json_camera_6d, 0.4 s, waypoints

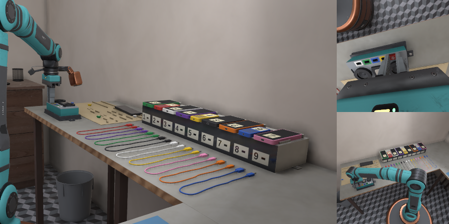R -554 -56 1612, -6 98 19, -62 -19 76, 17. Camera 360, 5 -98 -20
{"arm": {"position": [-0.554, -0.056, 1.612], "rotation": [-0.784, 0.073, -0.616, -0.618, -0.188, 0.764], "gripper": 0.017}}

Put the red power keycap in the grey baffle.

{"arm": {"position": [-0.555, -0.056, 1.611], "rotation": [-0.784, 0.075, -0.616, -0.618, -0.189, 0.763], "gripper": 0.008}}
